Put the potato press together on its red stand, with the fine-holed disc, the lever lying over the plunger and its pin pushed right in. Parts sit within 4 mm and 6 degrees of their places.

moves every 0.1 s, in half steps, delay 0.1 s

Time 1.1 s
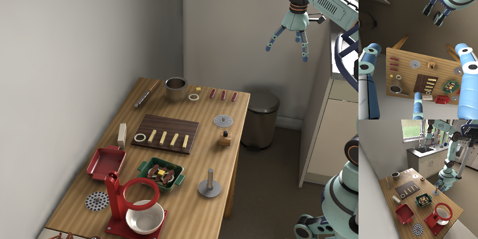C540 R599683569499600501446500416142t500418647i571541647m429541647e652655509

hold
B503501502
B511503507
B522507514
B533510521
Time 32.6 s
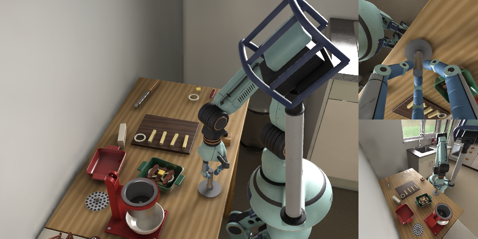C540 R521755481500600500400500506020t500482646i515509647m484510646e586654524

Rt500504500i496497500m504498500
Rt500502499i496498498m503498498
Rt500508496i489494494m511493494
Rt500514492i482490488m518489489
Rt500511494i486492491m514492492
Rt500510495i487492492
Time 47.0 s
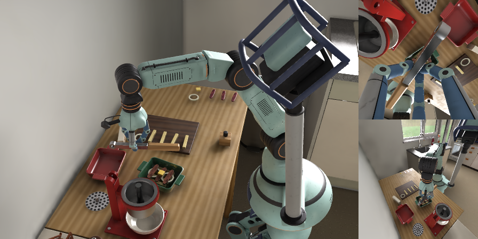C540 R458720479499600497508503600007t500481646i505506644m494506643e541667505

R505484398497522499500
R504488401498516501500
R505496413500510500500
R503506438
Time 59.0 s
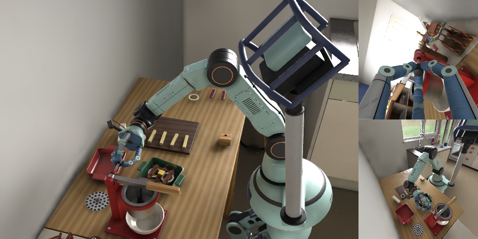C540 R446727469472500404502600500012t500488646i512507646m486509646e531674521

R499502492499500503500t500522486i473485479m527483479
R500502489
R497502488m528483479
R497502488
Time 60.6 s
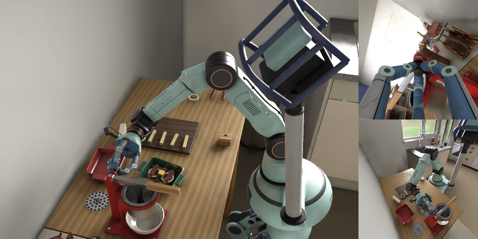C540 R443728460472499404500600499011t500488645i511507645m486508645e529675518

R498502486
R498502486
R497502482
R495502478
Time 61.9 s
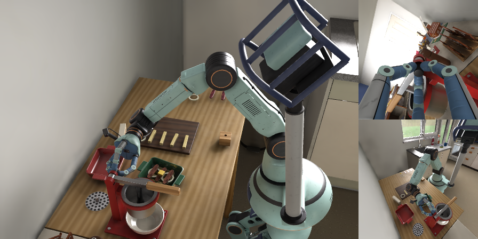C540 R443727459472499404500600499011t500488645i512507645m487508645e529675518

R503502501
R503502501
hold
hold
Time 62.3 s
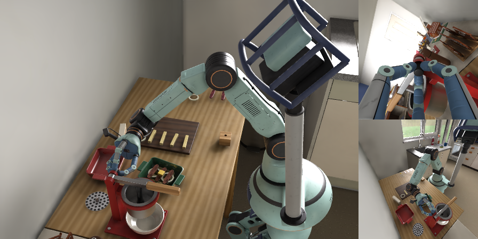C540 R443728459472499404500600499011t500488645i512506645m487509645e529675518

R500500494
R496500486
R496500484
R496500484
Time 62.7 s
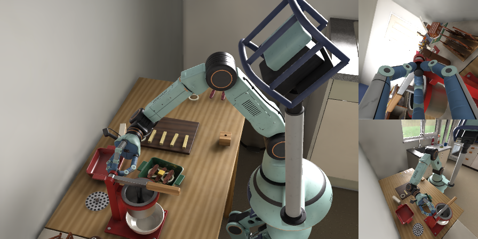C540 R443727459472499404500600499011t500488645i512507645m487509645e529675518

R498500490
R498500496
R499500498
hold
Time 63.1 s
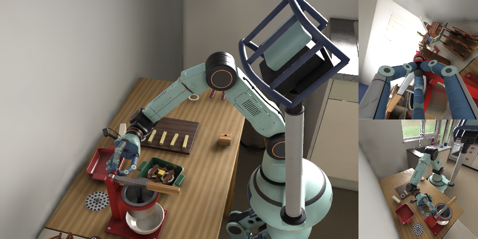C540 R443727459472500404500600499011t500488645i512507645m487509645e529675518

hold
R500500494t500511494i485491491m515491491
R499500492t500499500i499500500m501500500
Rt500498500i502501500m498501500
R498500496t500496500i503502500m497502500
R503500507t500488500i510506500m491505500
R507500523t500485501i513508501m488506501
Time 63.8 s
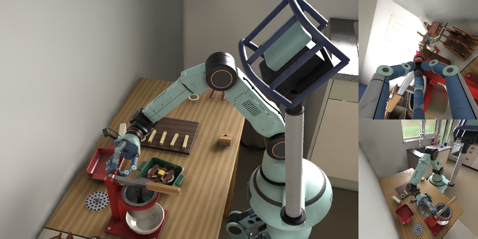C540 R443727459472499404500600499018t500484645i514508645m484511645e529675518

R511498541t500489501i510506501m492504501
R514492555i504503501m497501501
R514480555i501500500
R514472548
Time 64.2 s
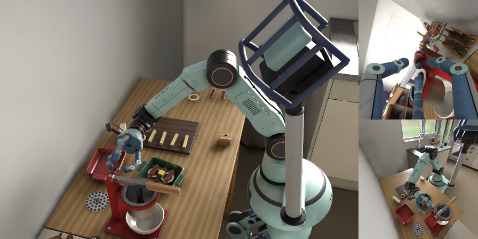C540 R446726469472499404500600499042t500471646i525515647m475515647e532673522

R510476535
R507482523
hold
R499498503
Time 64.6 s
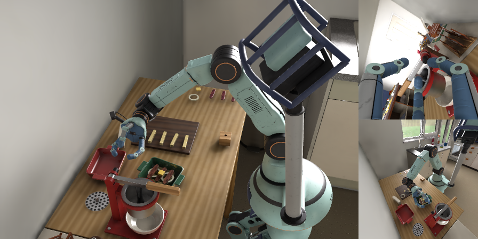C540 R448721475472500404501600499041t500471646i525514646m475515647e535671523

hold
R500500500
hold
hold
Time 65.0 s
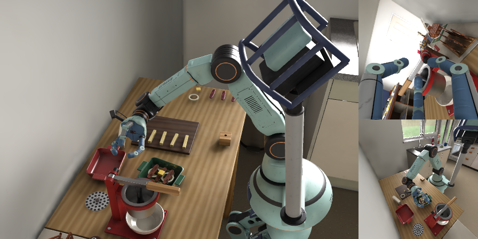C540 R448721476472500404501600499041t500471646i525514646m475515647e535671523

hold
hold
hold
hold
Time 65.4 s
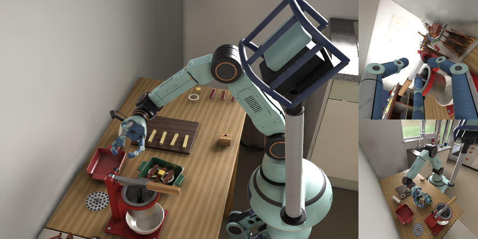C540 R448721476472499404501600499041t500471646i525514646m475515647e535671523

hold
hold
hold
hold
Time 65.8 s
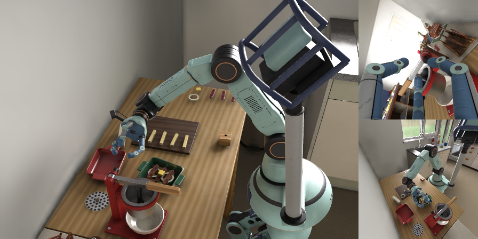C540 R448721476472499404501600499041t500471646i525514646m475515647e535671523

done
